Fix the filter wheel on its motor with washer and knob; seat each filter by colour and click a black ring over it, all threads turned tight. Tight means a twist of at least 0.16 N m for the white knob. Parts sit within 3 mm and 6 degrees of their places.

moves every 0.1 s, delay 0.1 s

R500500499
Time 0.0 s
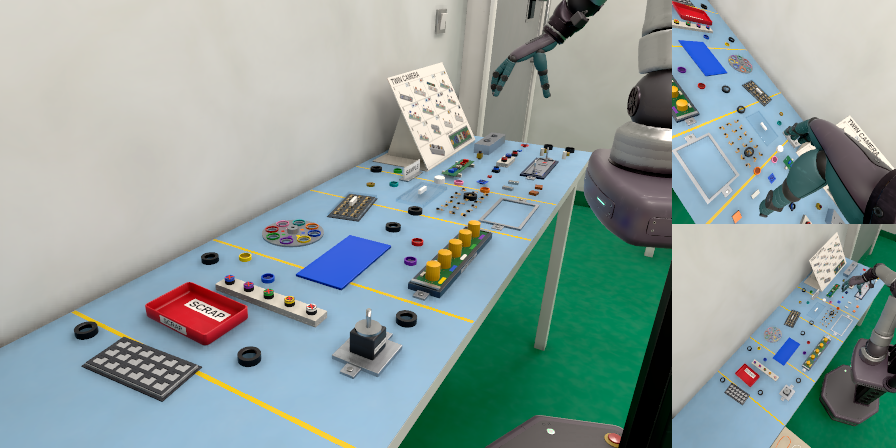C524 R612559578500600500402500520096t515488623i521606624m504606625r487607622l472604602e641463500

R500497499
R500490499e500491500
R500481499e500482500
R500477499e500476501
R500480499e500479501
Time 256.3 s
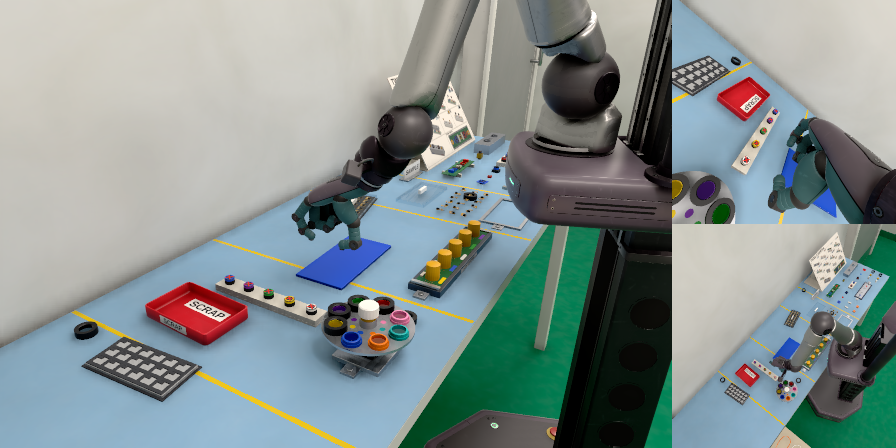C524 R496597450497600502415496553029t516516607i516577608m506544574r490540566l479539559e552466451

R508500588500515500500
R512500588500516500500
R516500587500516500500
R520499586500516500500
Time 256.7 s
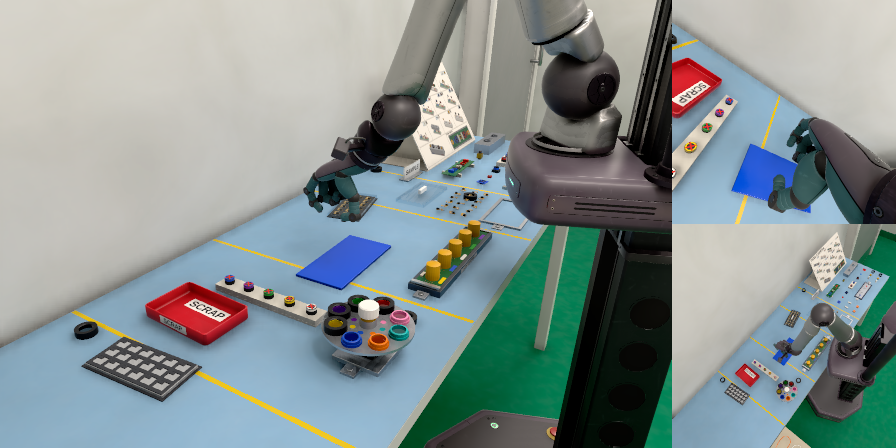C524 R498597478497600502425497567029t516516607i516577608m506544574r490540566l479539559e552464461

R526500585500516500500
R530499584500516500500
R536500582500516500500
R540499579501516500500
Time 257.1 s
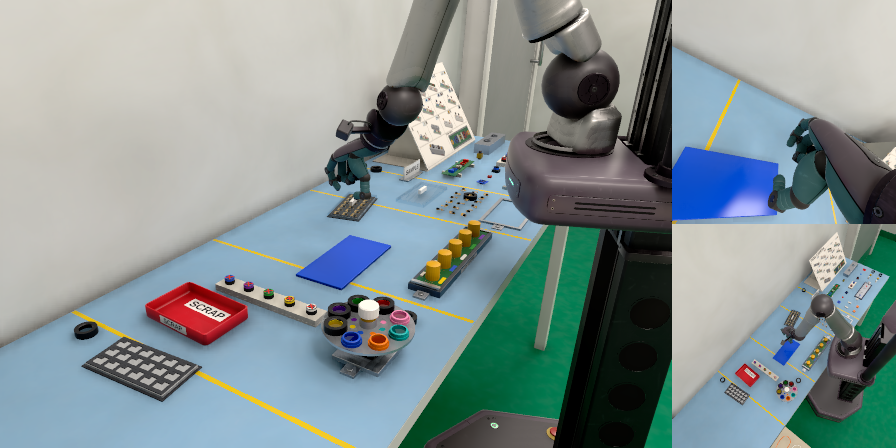C524 R507597506498600502439497579029t516516607i516577608m506544574r490540566l479539559e552463472

R545500577501517500500
R549500574500517500500
R553500571500516500500
R557500568500516500500
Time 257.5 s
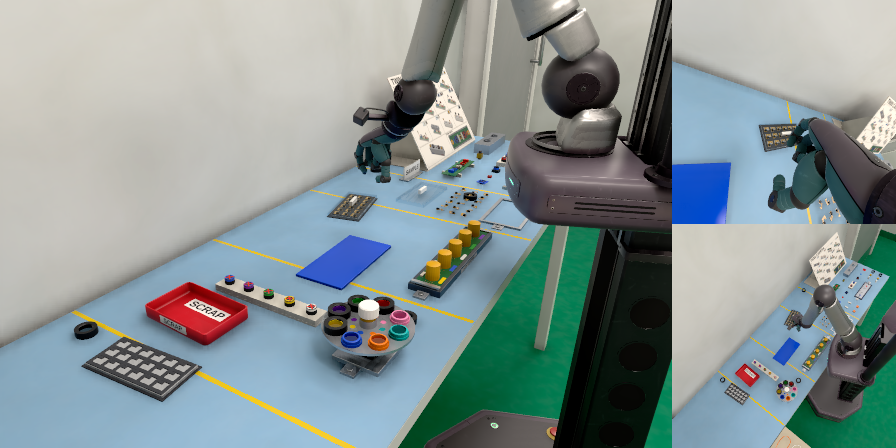C524 R521598531498600503455497589029t516516607i516577608m506544574r490540566l479539559e554463486

R561499565501516500500
R564499561501516500500
R567500558501515500500
R570500554500515500500
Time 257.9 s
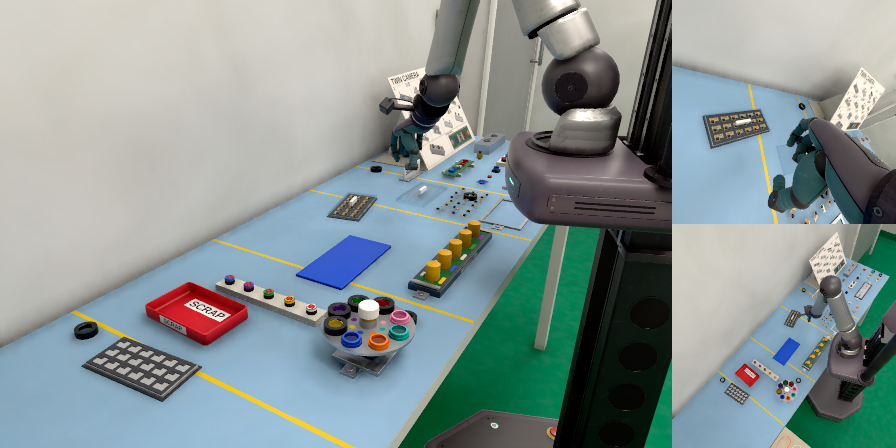C524 R541597553499600503472497596029t516516607i516577608m506544574r490540566l479539559e561463500

R572500551500515500500
R574502548500515500500
R576506544500514500500
R573517540500513500500
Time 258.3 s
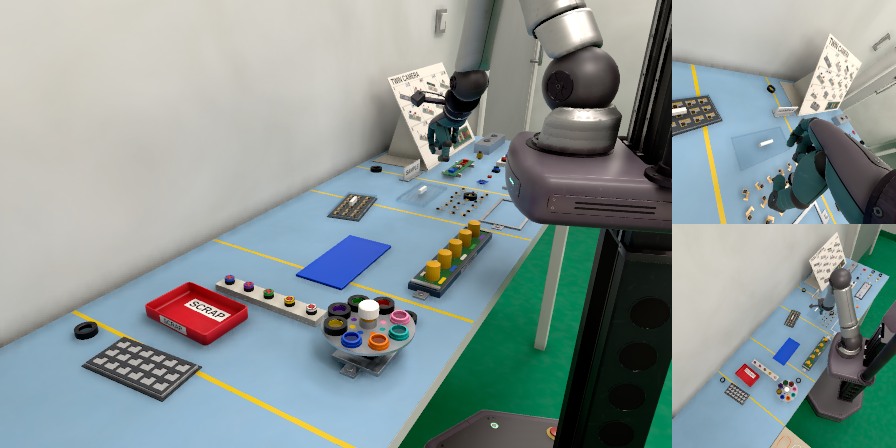C524 R565598569499600503488497599029t516516607i516577608m506544574r490540566l479539559e573463512

R567533534500511500500e535528553
R553546525501509500500e526539557
R535553515e515545554
R518548507501503500500e505542543
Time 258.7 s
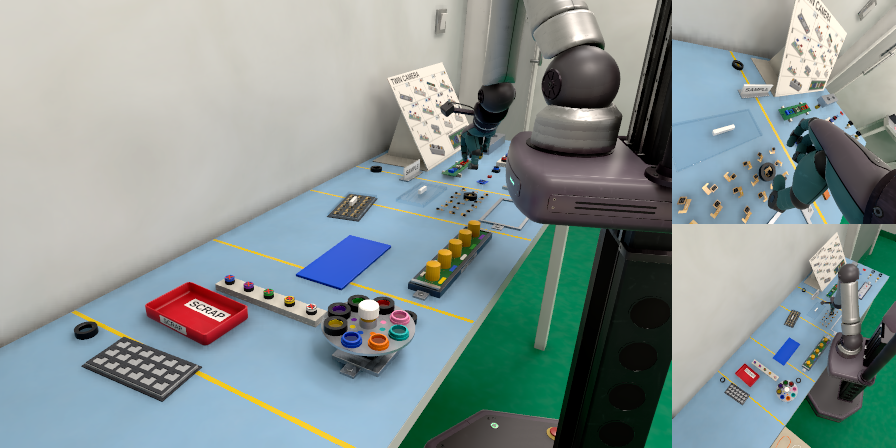C524 R586609580499600503500497600029t516516607i516577608m506544574r490540566l479539559e585471528

R507537502e499533530
R502523500e498521518
Re498511508
hold
